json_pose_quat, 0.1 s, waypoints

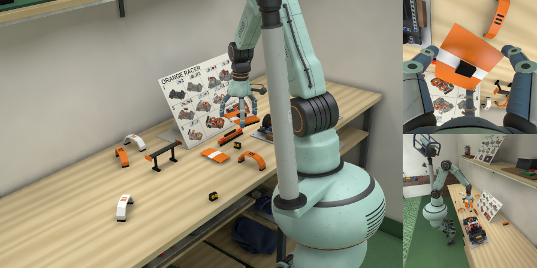R 357 -141 153, 0 5 -100, 23 97 4, 126, tips 0 -70 147, 62 35 148, -63 35 148. Base. Camera -700 1140 928, 63 -63 -45, -73 -68 -5
{"arm": {"position": [0.357, -0.141, 0.153], "rotation": [0.005, -0.118, -0.993, -0.023], "gripper": 0.126, "thumb": [0.000, -0.070, 0.147], "index": [0.062, 0.035, 0.148], "middle": [-0.063, 0.035, 0.148]}, "base": [0.000, 0.000, 0.000]}

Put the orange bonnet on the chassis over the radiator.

{"arm": {"position": [0.354, -0.176, 0.156], "rotation": [0.006, -0.109, -0.994, -0.019], "gripper": 0.111, "thumb": [0.000, -0.069, 0.148], "index": [0.058, 0.034, 0.148], "middle": [-0.058, 0.034, 0.149]}}
